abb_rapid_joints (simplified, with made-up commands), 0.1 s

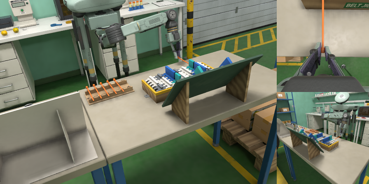R joints 12 110 -80 108 -87 96 -83, 624 327 902, 34 0 -94, 1 -100 0, 11. Torso joints 551. Base. Camera 1792 -378 1462, -81 29 -51, 39 91 -10
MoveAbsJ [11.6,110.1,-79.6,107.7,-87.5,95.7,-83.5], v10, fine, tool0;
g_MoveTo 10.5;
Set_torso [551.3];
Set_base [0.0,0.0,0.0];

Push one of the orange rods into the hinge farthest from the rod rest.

MoveAbsJ [11.7,110.0,-79.8,107.0,-87.7,95.6,-84.2], v30, fine, tool0;
g_MoveTo 0.5;
Set_base [0.2,0.2,0.0];
